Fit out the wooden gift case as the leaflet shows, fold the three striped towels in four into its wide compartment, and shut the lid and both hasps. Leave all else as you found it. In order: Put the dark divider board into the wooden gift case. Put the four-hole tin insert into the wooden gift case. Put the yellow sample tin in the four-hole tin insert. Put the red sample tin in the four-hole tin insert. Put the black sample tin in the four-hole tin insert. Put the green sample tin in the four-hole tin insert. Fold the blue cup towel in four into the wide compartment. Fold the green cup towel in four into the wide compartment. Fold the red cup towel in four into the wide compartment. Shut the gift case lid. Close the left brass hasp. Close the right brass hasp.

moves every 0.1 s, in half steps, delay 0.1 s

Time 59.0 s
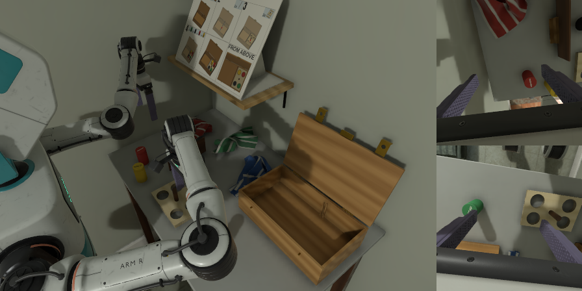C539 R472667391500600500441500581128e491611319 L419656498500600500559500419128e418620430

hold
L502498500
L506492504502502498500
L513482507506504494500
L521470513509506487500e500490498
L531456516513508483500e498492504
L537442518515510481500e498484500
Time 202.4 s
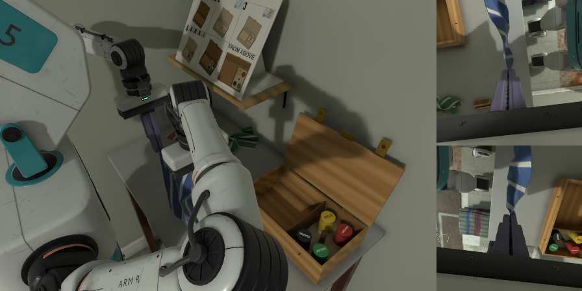C539 R484630361500600500581500559002e501566288 L451630408511598486419500442002e381566459

hold
hold
hold
hold
hold
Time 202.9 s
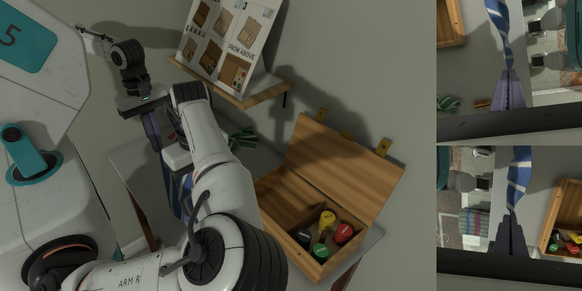C539 R484630361500600500581500559002e501566288 L451630408511598486419500442002e381566459

hold
hold
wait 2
R498504498 L498504498
R496510496 L496510498
R494516494 L492516497
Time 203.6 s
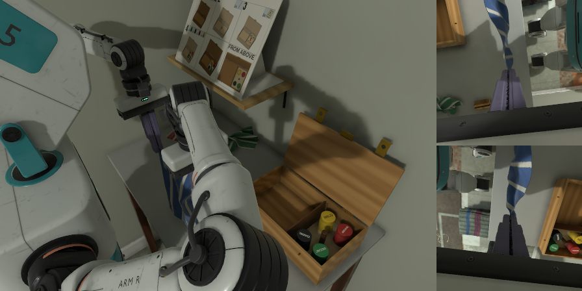C539 R484631361500600500581500559002e501566288 L450631408511598486419500441002e381566459

R493522492 L490522495500500502500
R496526494 L492526497
R500528496 L498528500
R508526503 L507526508e504504502
R515522509 L515522513
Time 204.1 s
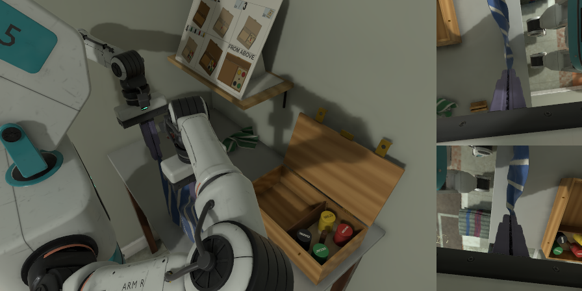C539 R483638360500600500581500559002e502568287 L449638407510598486419500441002e381568461

R521518515 L521518517
R527518518 L525518518
R530516522 L529518520
R530516522e505504516 L529516520
R529516520e503502516 L527516520
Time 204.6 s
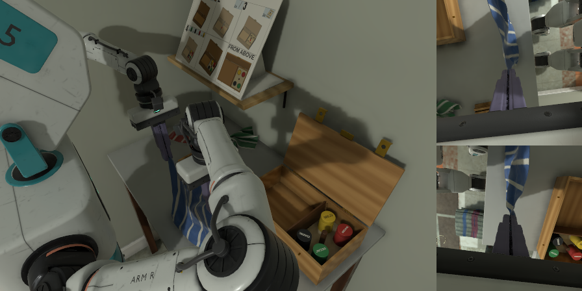C539 R490643365500600500581500559002e504571291 L455643412509598486419499442002e385570462

R527516518 L529516520502498498500
R527518518 L529518520
R527520518 L527520518
R525522518 L525522518500500500500e516508499
R523524519 L523524517e516506499
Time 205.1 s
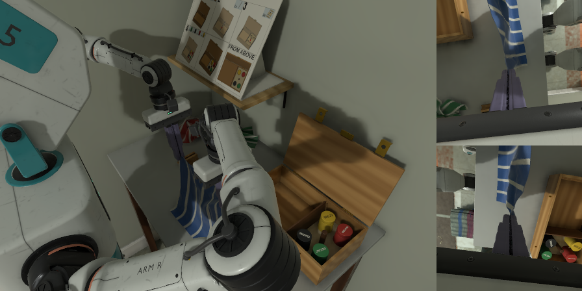C539 R498648370500600500581501559002e506573295 L463648418510599486419500441002e390573462

R523526517 L521526515
R523526517 L523526517
R521528515 L523528517
R523528515 L521528517
R523528517 L521528517
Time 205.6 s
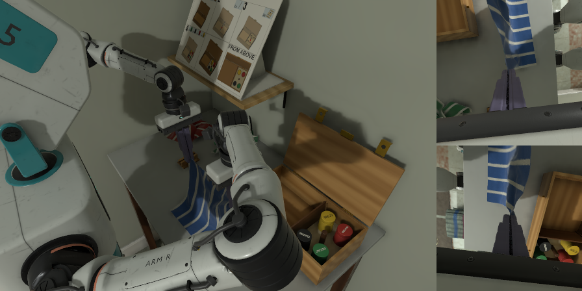C539 R504655375500600500581501559002e508577300 L469655422510599486419500441002e395577462

R521526517 L523526517
R521526517 L523526515
R523528515 L523526515
R523528517 L523528517e516512497
R523528517 L523528517e516510495
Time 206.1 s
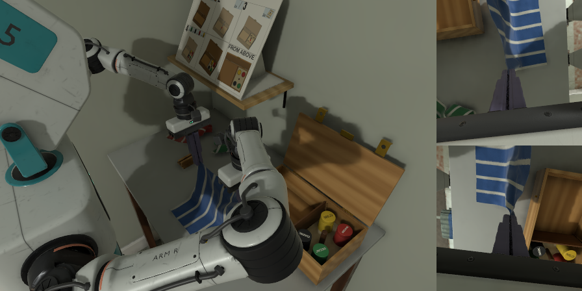C539 R510663379500600500581501559002e510581305 L476663427510599486419500441002e399581463

R523526515 L521526517
R521526515 L521526515
R519524515e501506518 L519524513
R517520513 L517520513
R511512509 L513514509
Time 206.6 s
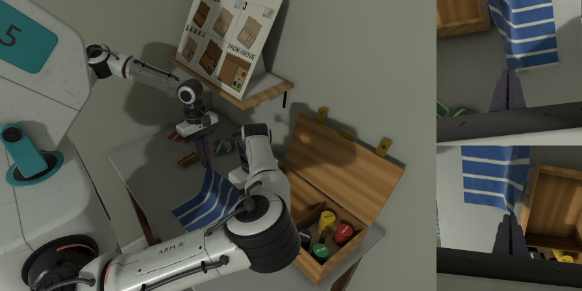C539 R516670383500600500581500559002e511585310 L481670431510599486419500441002e404585462

R506510506 L508508505
R504504502 L504504502
hold
hold
hold
R496502498 L494500498
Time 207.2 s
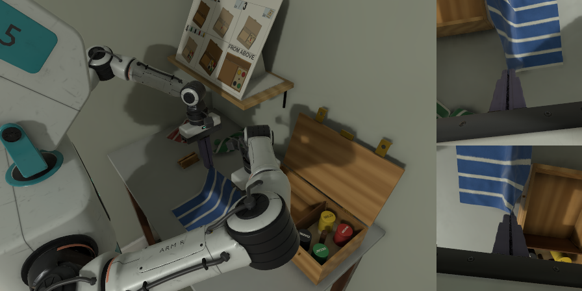C539 R517672384500600500581500559002e511586312 L483672432510599486419500441002e406587462

R492502495500498500500 L488502495
R483504491 L479504491500498500500
R477506489500496500500 L471506486500496500500
R471508486500494500500 L465508482500494500500
R467510482 L461510481e478490507
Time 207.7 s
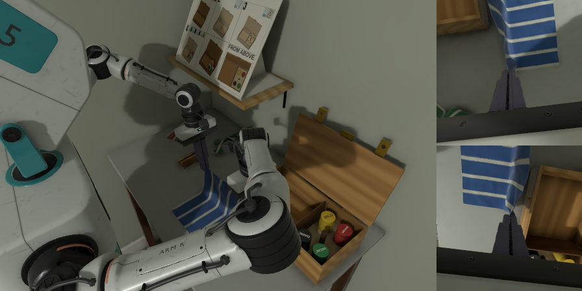C539 R514673383500600500580500560002e511586310 L478673430511599487420500440002e403586463

R467516480500496500500 L460514479498496502500e480490505
R468520478 L464518478
R468522476 L466524478
R468524476 L468526476
R470528478 L468528476
